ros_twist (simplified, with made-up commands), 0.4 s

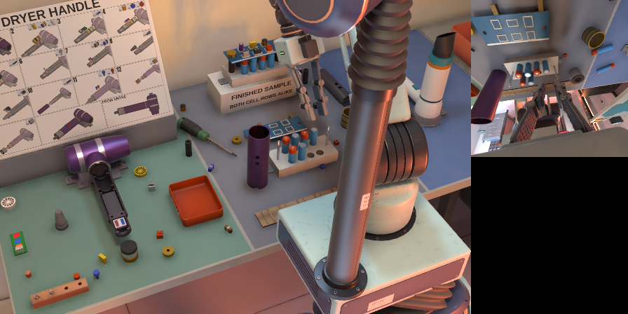R 419 -94 131, -51 -8 -86, 16 -99 0, 23. Base. Camera -633 562 1125, 67 -29 -68, -39 -92 0

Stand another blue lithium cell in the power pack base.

twist: {linear: {x: -0.002, y: -0.082, z: -0.002}, angular: {x: -0.01, y: -0.38, z: -0.62}}
gripper: {position: 0.023}
cmd_vel: {linear: {x: 0.000, y: 0.000}, angular: {z: 0.000}}
